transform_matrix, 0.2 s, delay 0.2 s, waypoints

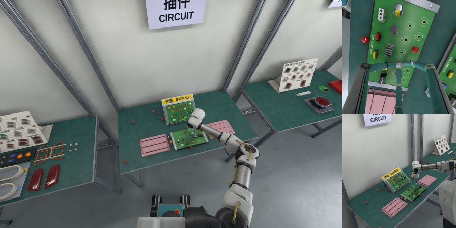R 651 -189 805, 7 0 -100, 100 0 7, 20, tips 0 -16 198, 15 8 199, -15 8 199. Base. Camera 77 -7 1881, 58 1 -81, 0 -100 0
matrix: -0.003 0.997 0.072 0.651 1.000 0.003 0.000 -0.189 0.000 0.072 -0.997 0.805; gripper: 0.020; thumb: 0.000 -0.016 0.198; index: 0.015 0.008 0.199; middle: -0.015 0.008 0.199
base: 0.000 0.000 0.000

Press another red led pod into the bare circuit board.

matrix: -0.012 0.998 0.063 0.615 1.000 0.012 -0.001 -0.184 -0.002 0.063 -0.998 0.853; gripper: 0.028; thumb: 0.000 -0.021 0.199; index: 0.018 0.010 0.199; middle: -0.018 0.011 0.200
